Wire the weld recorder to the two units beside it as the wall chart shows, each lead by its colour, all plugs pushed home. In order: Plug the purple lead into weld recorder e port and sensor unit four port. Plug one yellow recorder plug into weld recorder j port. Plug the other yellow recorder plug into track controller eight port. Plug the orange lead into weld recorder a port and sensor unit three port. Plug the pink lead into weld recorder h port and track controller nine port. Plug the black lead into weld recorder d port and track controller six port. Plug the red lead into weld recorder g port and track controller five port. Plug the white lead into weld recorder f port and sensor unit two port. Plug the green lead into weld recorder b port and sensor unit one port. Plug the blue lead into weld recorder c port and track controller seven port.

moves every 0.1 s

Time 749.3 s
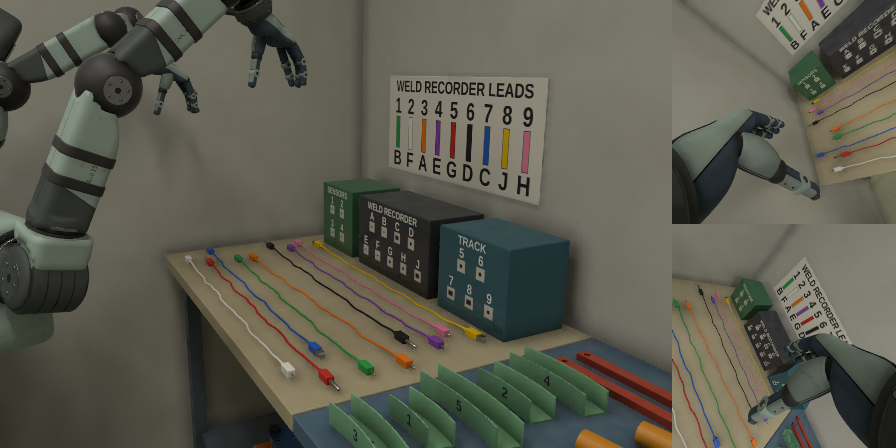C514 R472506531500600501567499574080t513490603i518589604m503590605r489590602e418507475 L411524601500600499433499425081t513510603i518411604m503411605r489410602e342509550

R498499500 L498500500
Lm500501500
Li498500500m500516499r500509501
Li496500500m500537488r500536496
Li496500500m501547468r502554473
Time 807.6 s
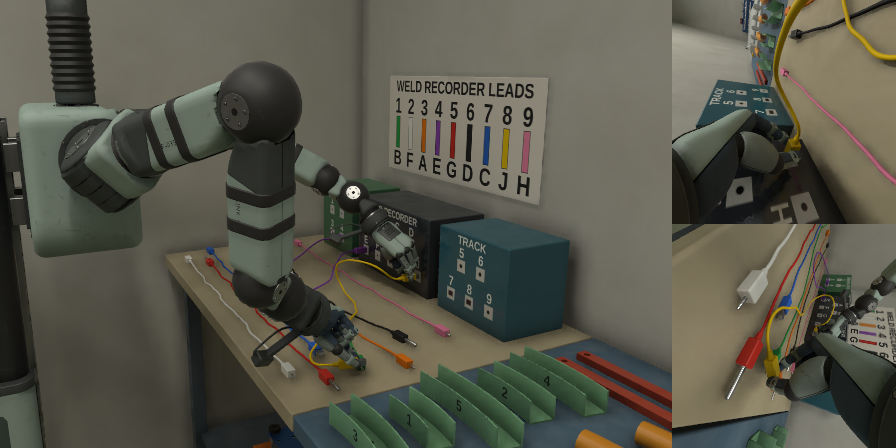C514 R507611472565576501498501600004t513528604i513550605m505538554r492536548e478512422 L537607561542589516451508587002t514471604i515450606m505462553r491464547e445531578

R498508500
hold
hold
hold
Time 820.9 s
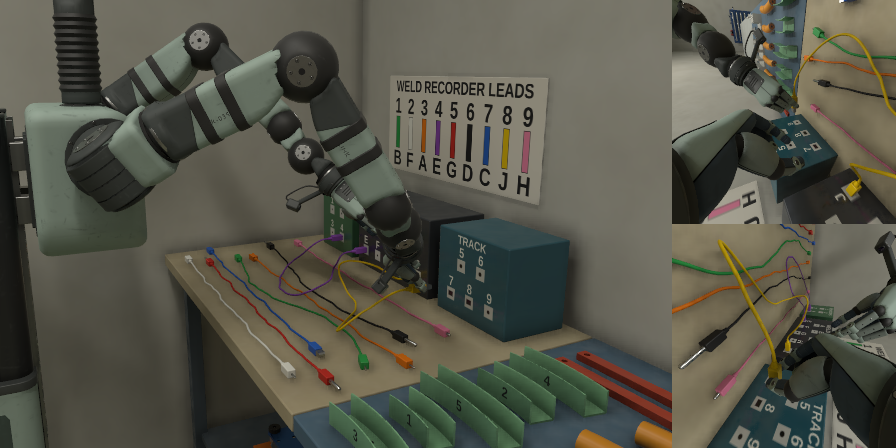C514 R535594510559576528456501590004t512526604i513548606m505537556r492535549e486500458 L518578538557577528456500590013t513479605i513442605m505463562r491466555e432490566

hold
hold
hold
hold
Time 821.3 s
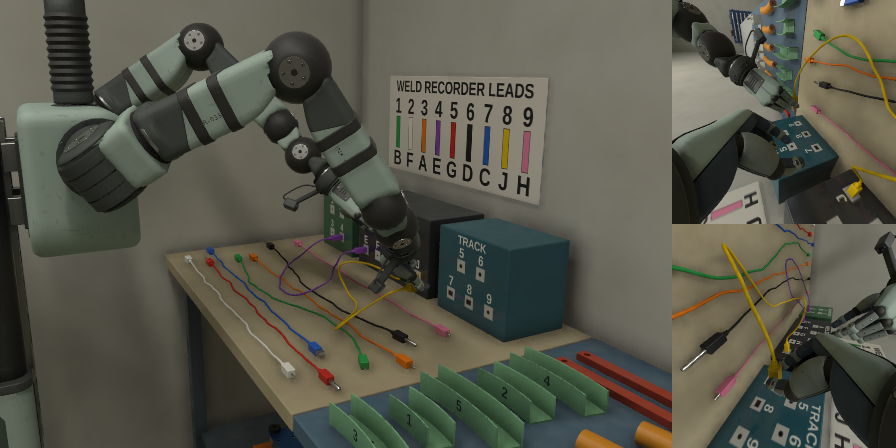C514 R535594510559576528456501590004t512526604i513548606m505537556r492535549e486501458 L518578538557577528456500590013t513479605i513442605m505463562r491466555e432491566

hold
hold
hold
hold
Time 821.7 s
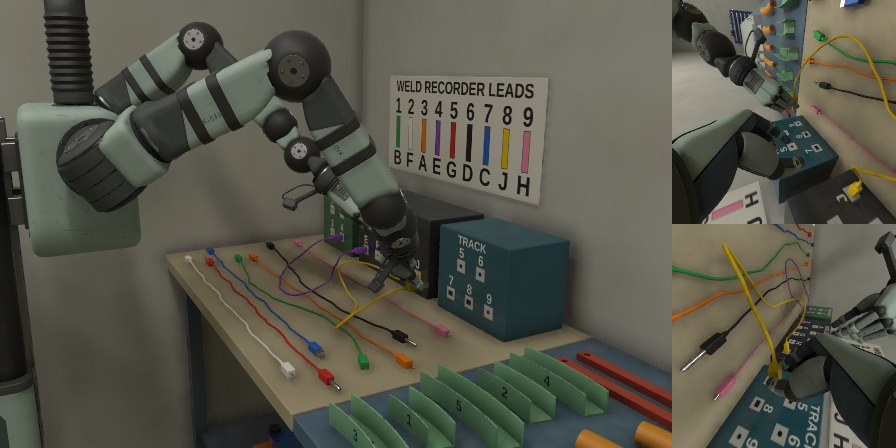C514 R535593510559576528456501590004t512526604i513548606m505537556r492535549e486501458 L517577538558577528456500590013t513479605i513442605m505463562r491466555e432491566

hold
R507502506
R515505510
R521509512
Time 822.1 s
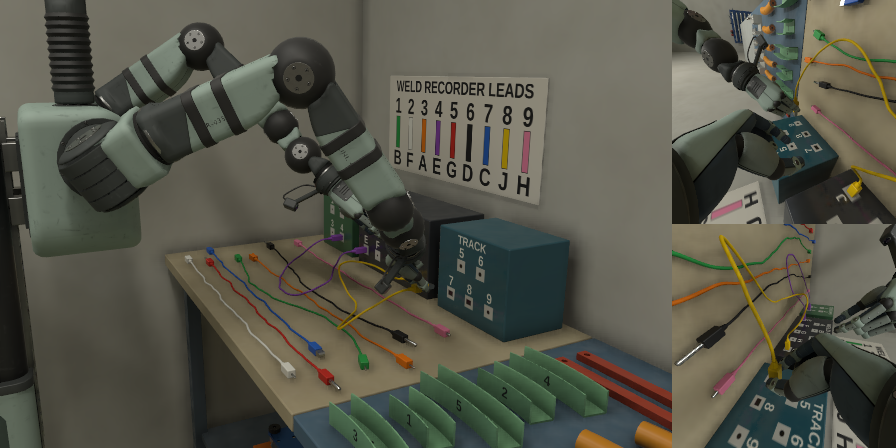C514 R539595512559576528456501590004t512526604i513548606m505537556r492535549e487504459 L517578538557577528456500590013t513479605i513442605m505463562r491466555e432491566

R524513514
R523517513t501509498m500501499r500501499
R520518511
R516516509t501510497i501491497m500501499
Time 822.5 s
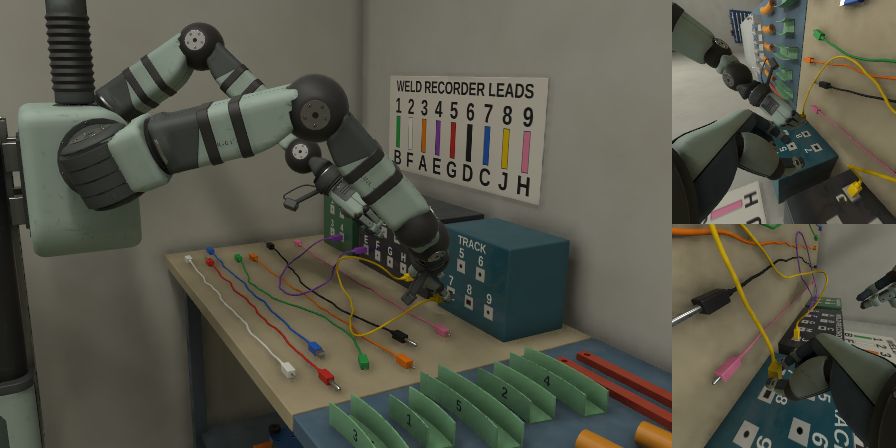C514 R549602517558576528456501590004t512526604i513548606m505537555r492536548e492516463 L518578538557577528456500590013t513479605i513442605m505463562r491466555e432491566

R512513508t501507498i501493498
R507507505
hold
R498499500
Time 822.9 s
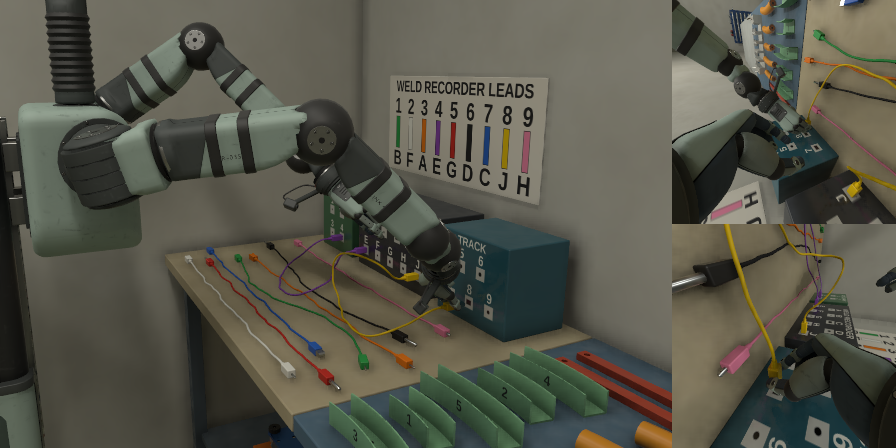C514 R553606520559576528456501590004t512526604i513549606m505538555r492536548e493522465 L517578538557577528456500590013t513479605i513442605m505463562r491466555e432491566

hold
hold
hold
hold
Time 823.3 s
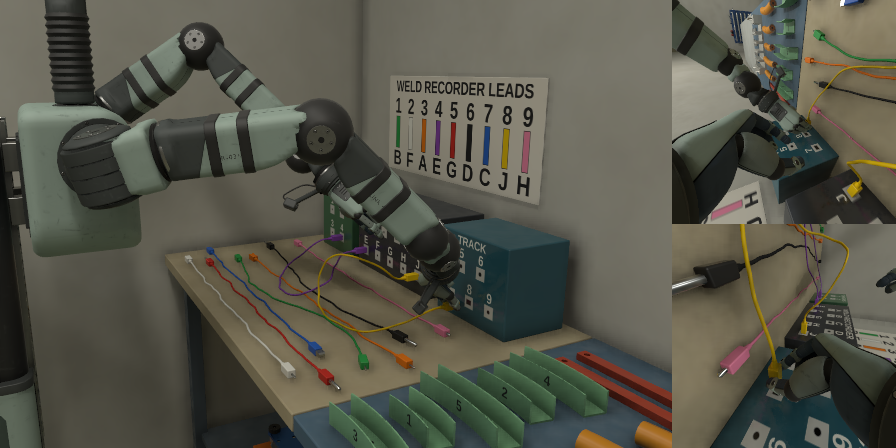C514 R553606520559576528456501590004t512526604i513549606m505538555r492536548e493522465 L517578538557577528456500590013t513479605i513442605m505463562r491466555e432491566

hold
hold
R502499502501502499500
R506499504503503498500
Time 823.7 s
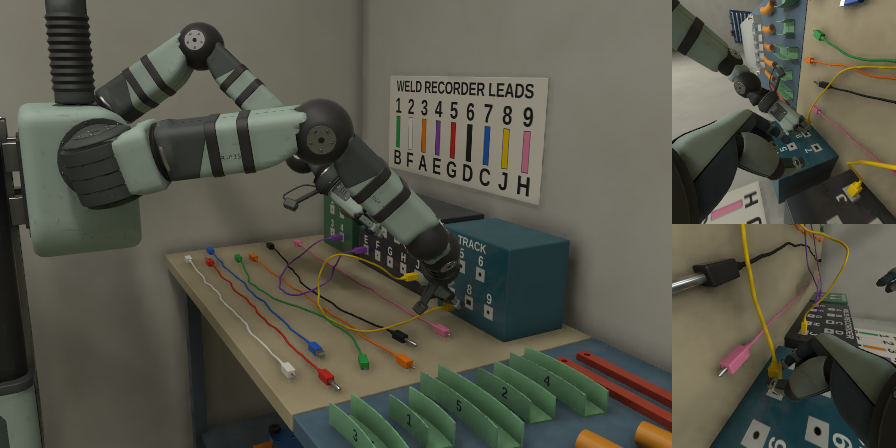C514 R553606520559576528456501590004t512526604i513549606m505538555r492536548e493523465 L517578538557577528456500590013t513479605i513442605m505463562r491466555e432491566

R505500504
R503499503501501499500
R502499503
R502498502
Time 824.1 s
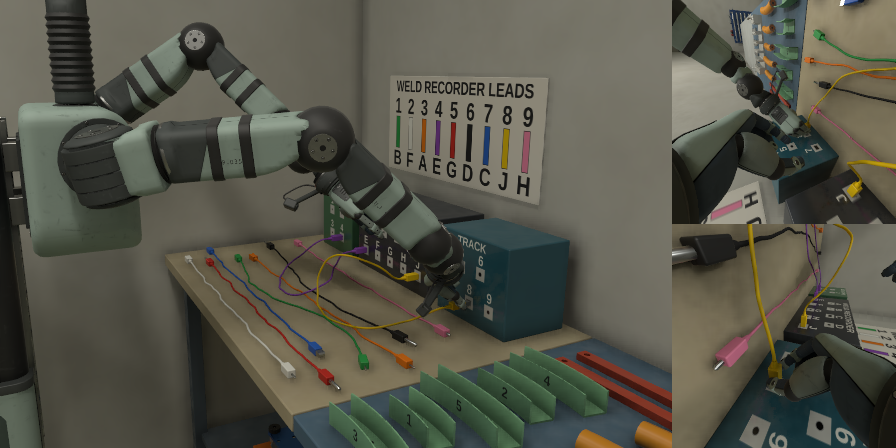C514 R557606521561574528459499591004t512526604i513549606m505538555r492536548e493525465 L517578538557577528456500590013t513479605i513442605m505463562r491466555e432491566

R502498502
R504498503
Rt500508498i501492497
Rt500509497i502490496
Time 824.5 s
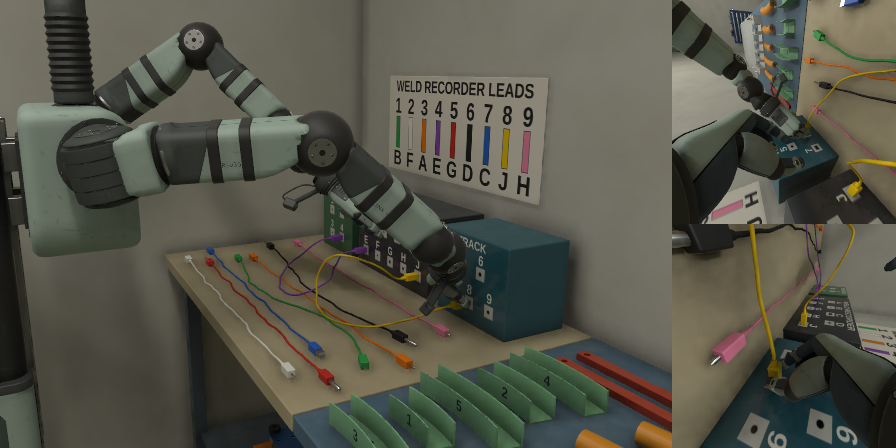C514 R558606522561574528459499591004t513526604i513549606m505538555r492536548e494527466 L517577538558577528456500590013t513479605i513442605m505463562r491466555e432491566

Rt500511497i502489496m500500499r500500499
Rt500512496i502488496
Rt501517494i503483493
R502498501t503529486i506471484r500500501
